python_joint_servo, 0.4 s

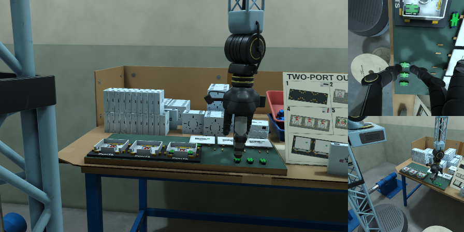R joints 19 72 0 104 6 3 -46, 587 -178 63, 0 1 -100, 94 35 0, 19, tips 0 -22 176, 30 124 158, 0 20 178, -30 125 157. Torso joints 798. Base. Camera -257 -421 339, 86 46 -21, 47 -88 1
arm.servo_j([0.336, 1.265, 0.005, 1.823, 0.101, 0.058, -0.797])
arm.gripper.move(0.019)
arm.move_thumb(0.000, -0.022, 0.176)
arm.move_index(0.030, 0.124, 0.158)
arm.move_middle(0.000, 0.020, 0.178)
arm.move_ring(-0.030, 0.125, 0.157)
torso.move(0.798)
base.move(0.000, 0.000, 0.000)

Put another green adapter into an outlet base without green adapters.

arm.servo_j([0.334, 1.285, 0.004, 1.808, 0.100, 0.053, -0.795])
arm.gripper.move(0.020)
arm.move_thumb(0.000, -0.023, 0.176)
arm.move_index(0.030, 0.125, 0.157)
